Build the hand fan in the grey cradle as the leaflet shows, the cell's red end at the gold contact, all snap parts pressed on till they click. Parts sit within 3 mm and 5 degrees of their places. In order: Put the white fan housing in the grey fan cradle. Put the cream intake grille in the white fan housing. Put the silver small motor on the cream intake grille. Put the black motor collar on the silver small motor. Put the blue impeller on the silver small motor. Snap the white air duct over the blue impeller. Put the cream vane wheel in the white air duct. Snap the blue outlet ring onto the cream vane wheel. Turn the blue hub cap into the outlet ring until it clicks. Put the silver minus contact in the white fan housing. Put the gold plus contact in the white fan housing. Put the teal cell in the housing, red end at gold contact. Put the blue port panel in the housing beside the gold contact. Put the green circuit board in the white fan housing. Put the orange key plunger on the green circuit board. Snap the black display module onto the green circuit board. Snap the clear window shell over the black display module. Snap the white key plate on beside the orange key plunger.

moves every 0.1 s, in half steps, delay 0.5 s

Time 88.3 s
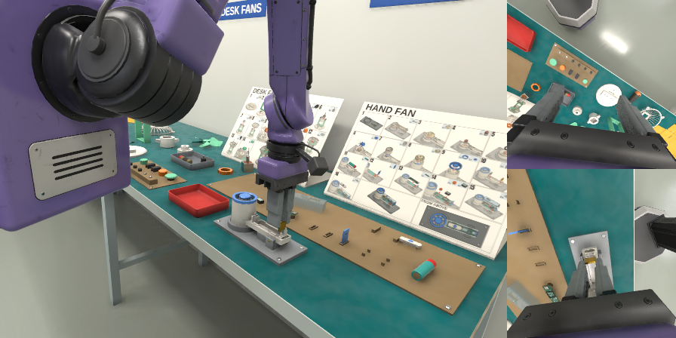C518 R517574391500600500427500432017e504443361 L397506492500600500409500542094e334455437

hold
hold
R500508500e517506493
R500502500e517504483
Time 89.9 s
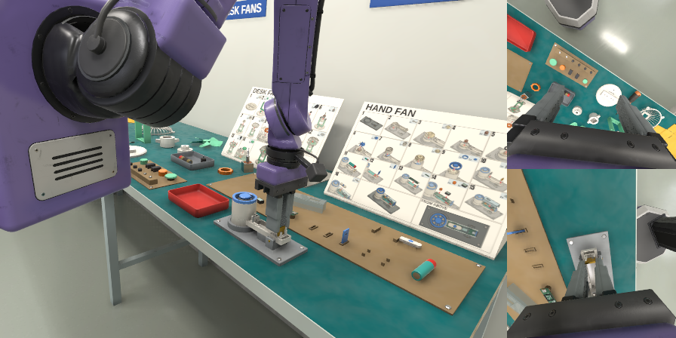C518 R517575391500600500427500432017e506444359 L397506492500600500409500542094e334456437

R500508500
hold
hold
hold
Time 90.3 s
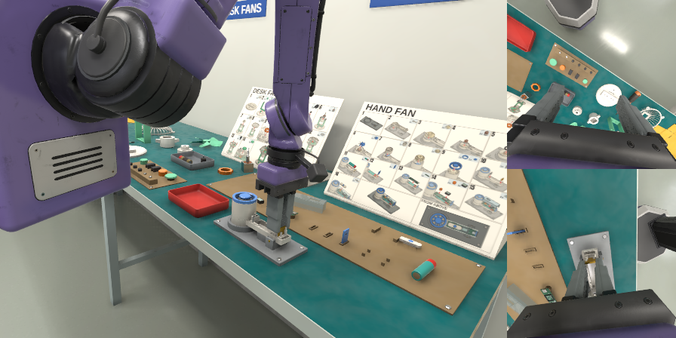C518 R517576391500600500427500432017e506444360 L397506492500600500409500542094e334456437

hold
R500500500500500500510
R500500500500500500508
hold
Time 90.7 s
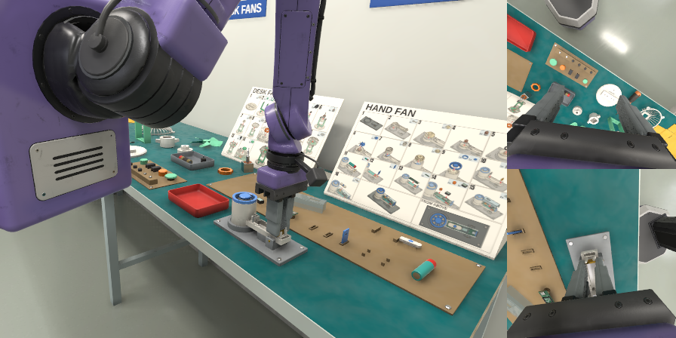C518 R517577391500600500427500432017e507445361 L397506492500600500409500542094e334456437

hold
R500492500
R500478500
R501452498
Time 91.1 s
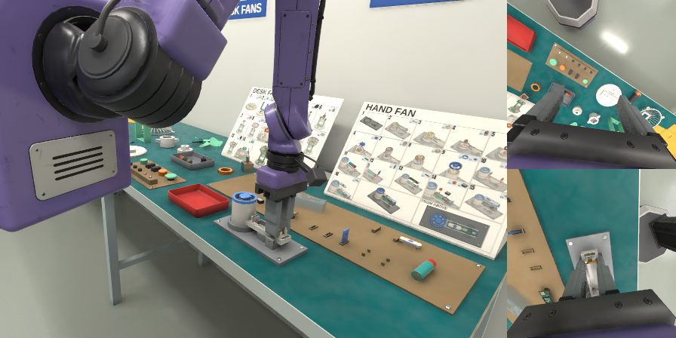C518 R517577391500600500427500432025e507445361 L397506492500600500409500542094e334456437

R504422498500498500500
R521414495500486500500
R551428487500466500500e478476438
R580460480500448500500e492492473
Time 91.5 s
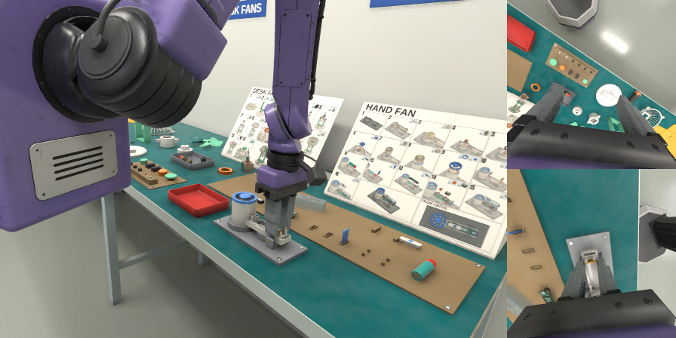C518 R517575391500600500427500432025e506444359 L397506492500600500409500542094e334456437

R597492477500438500500e524510487
R604514478498432499507
R606524474498430499500
R607526473498430499500
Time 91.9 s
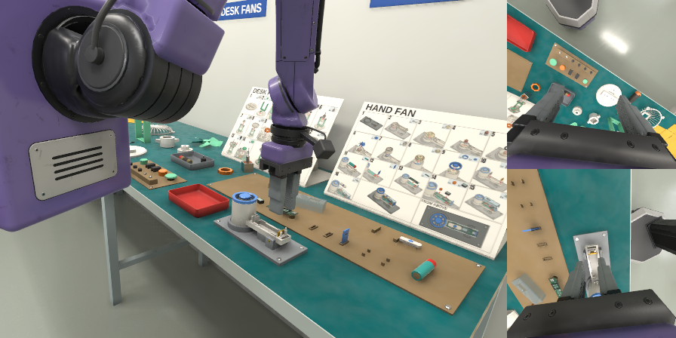C518 R520562390500600501433501426025e503439345 L397506492500600500409500542094e334455437

R607524473500430500500
R607524473498430499500
R607526473500430497500e556554473
R607526473500430497500e547550489
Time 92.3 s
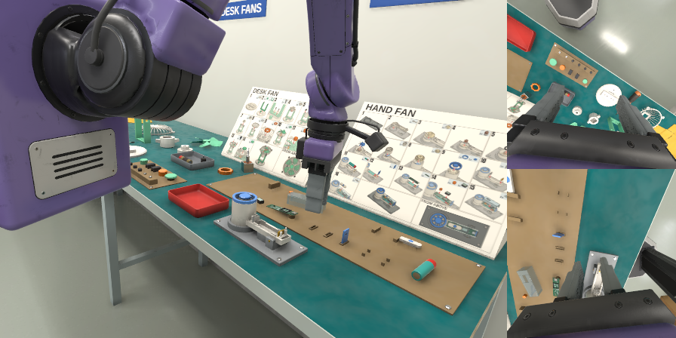C518 R540563386500600500473500404032e510442341 L397506492500600500409500542094e334455437

R608526475501430498500e546552491
R605526476500432500500e547558489
R602530476501434498500
R584534478500446497500
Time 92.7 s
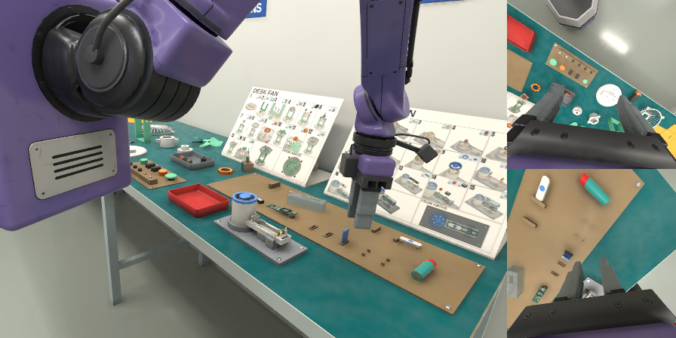C518 R557567382499600500511500401032e522452335 L397506492500600500409500542094e334455437

R556536486500462497500
R529528493500480497500
R511516498
hold
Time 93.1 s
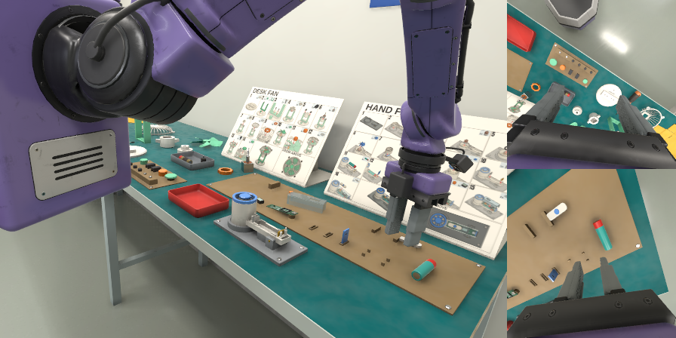C518 R576571377499600500551501414032e531462332 L397506492500600500409500542094e334456437

hold
R500500500500500500500
hold
hold
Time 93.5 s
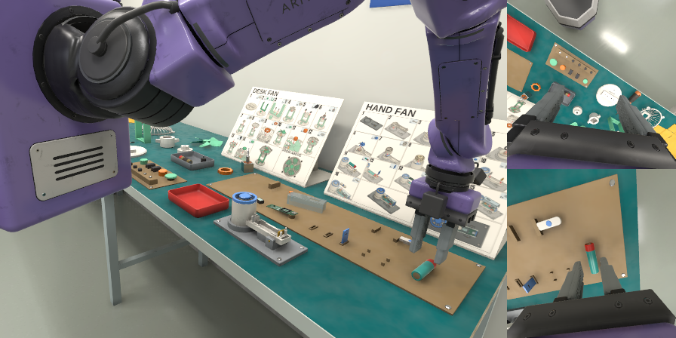C518 R583577375500600500565500424032e535469332 L398506492500600500409500542094e334455437

R500508500
R500516497
R500528497
R501534498
R500530500
R500520500
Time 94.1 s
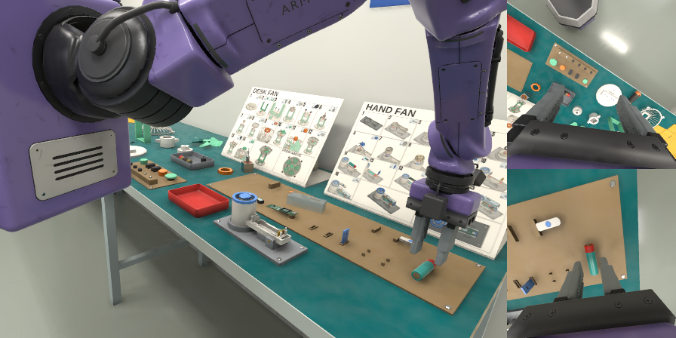C518 R583577376500600500565500424032e535469332 L397506492500600500409500542094e334455437

R500510500
hold
hold
hold
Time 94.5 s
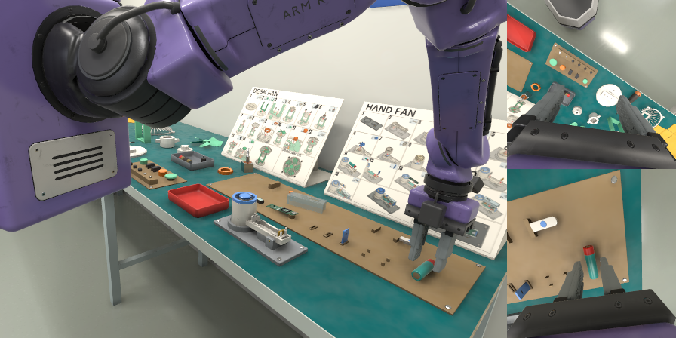C518 R583582375500600500565500424032e537472332 L397506492500600500409500542094e334455437

R500500500500500500476
hold
hold
hold
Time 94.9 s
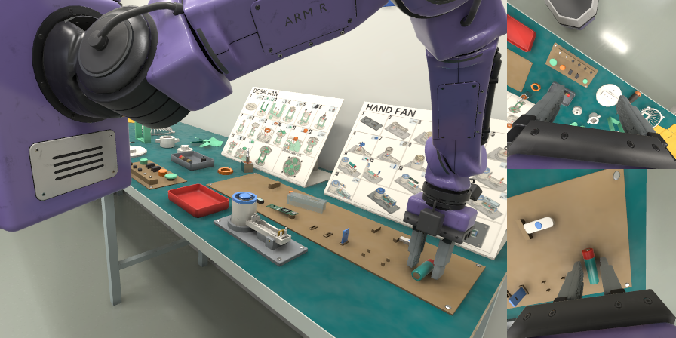C518 R583584375500600500565500424032e537473333 L397506492500600500409500542094e334455437

R497492500
R497476500500502500500
R478462507500514500500
R447456516500532500500e470444508
R415456523500550500500e459428520
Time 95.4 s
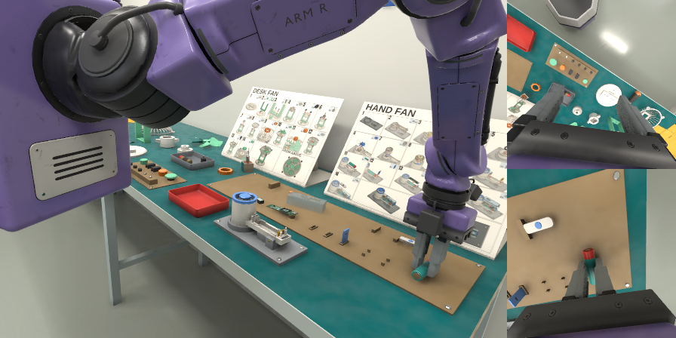C518 R583584375500600500565500424017e537473333 L397506492500600500409500542094e334455437

R397458528500562500500
R390460531499568502500
R388464531499570502500
R388464531500570503500
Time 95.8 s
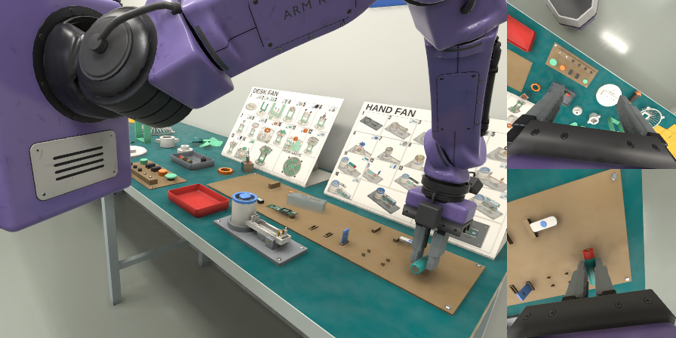C518 R578578377500600500555500417017e534468332 L398506492500600500409500542094e334455437

R387464533500570503500e432438538
R387464533500568503500
R387464533499568502500
R387464533500568500500
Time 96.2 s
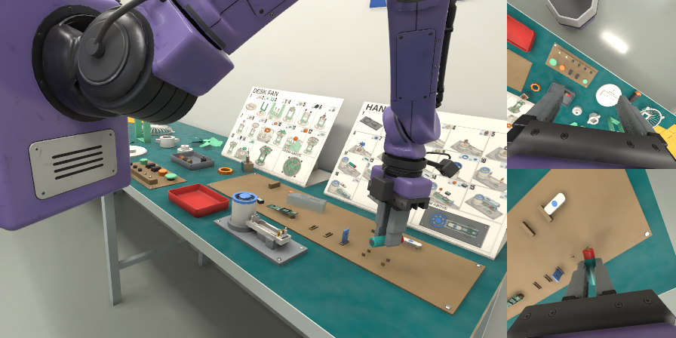C518 R561571382501600500522500403017e525455338 L397506492500600500409500542094e334455437

R387464533500570500500
R389470532500568503500e436470511
R390482531500568503500e459482503
R408508526500556503500e490498510
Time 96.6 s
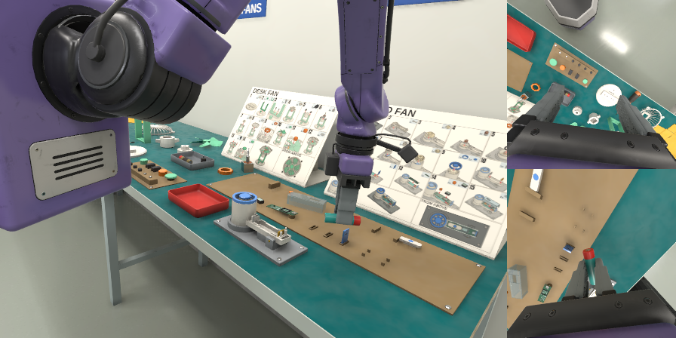C518 R538564388501600500474500403017e512444344 L397506492500600500409500542094e334455437

R436542518502540501500e514512536
R465562512502522501500e529524550
R484562508e534528546
R495544504e527524531
